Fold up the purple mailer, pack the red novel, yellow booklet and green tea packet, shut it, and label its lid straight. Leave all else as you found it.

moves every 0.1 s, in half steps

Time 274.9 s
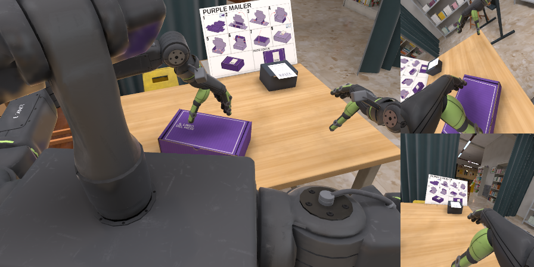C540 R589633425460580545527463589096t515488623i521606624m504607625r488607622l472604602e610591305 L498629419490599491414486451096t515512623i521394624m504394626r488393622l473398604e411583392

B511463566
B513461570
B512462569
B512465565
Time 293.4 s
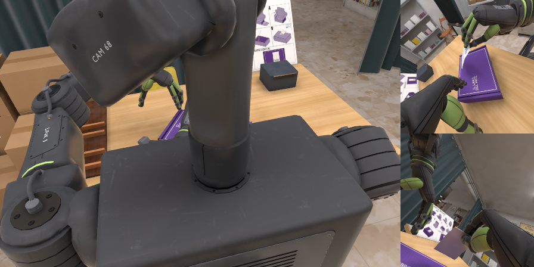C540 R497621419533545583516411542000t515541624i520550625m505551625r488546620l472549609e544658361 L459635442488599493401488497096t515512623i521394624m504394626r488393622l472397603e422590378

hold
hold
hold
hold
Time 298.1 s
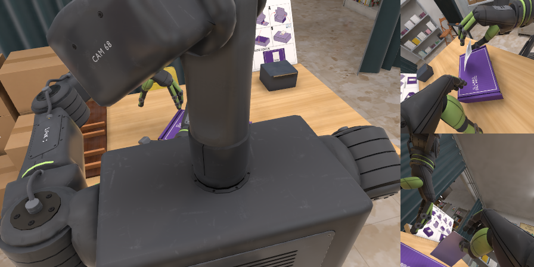C540 R497621419533545583516411542022t514527625i521564625m504564625r488565622l472567609e544658361 L459635442488599493401488497096t515512623i521394624m504394626r488393622l472397603e422590378

R507514509t501500500
R510530521500500498500t501501500
R510536521
R507534511500500498500
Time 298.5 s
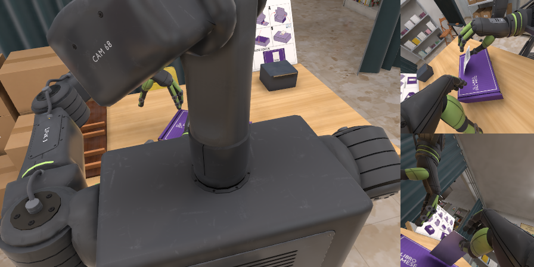C540 R499628423534545583515411542021t515528625i521564625m504564625r488565622l472567609e548658360 L459635442488599493401488497096t515512623i521394624m504394626r488393622l472397603e422590378

R499532494
R494532481
R491532475
R494532477t500500499e501506488
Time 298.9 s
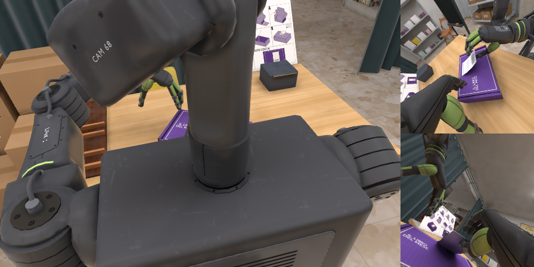C540 R498635420534545583515411542021t515528625i521564625m504564625r488565622l472567609e549660357 L459635442488599493401488497096t515512623i521394624m504394626r488393622l472397603e422590377

R494534483
R497532486
R499530490t500499500
R499526492
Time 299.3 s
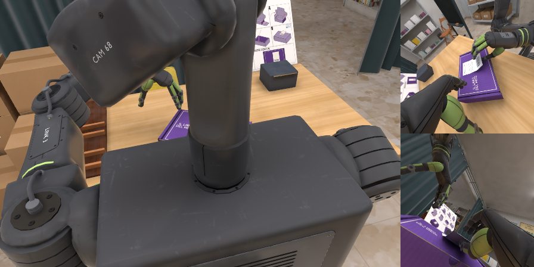C540 R497642417534545583515411542021t515528624i521564625m504564625r488565622l472567609e550662354 L459635442488599493401488497096t515512623i521394624m504394626r488393622l472397603e422590378

R500514496
hold
hold
Rt499500501
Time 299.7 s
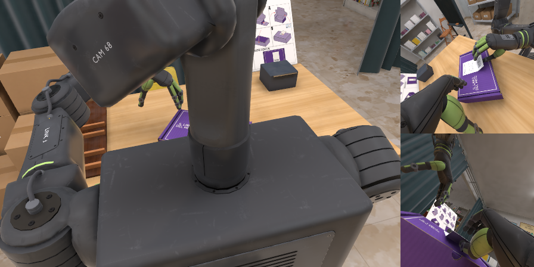C540 R497643417534545583515411542022t515527624i521564625m504564625r488565622l472567609e550662353 L459635442488599493401488497096t515512623i521394624m504394626r488393622l472397603e422590378

hold
hold
hold
hold
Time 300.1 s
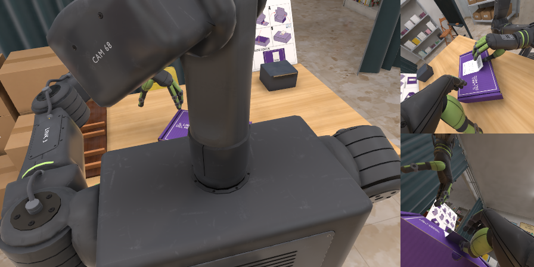C540 R497643417534545583515411542022t515527625i521564625m504564625r488565622l472567609e550662353 L459635442488599493401488497096t515512623i521394624m504394626r488393622l472397603e422590378

hold
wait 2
Rt499500499
hold
R502500498
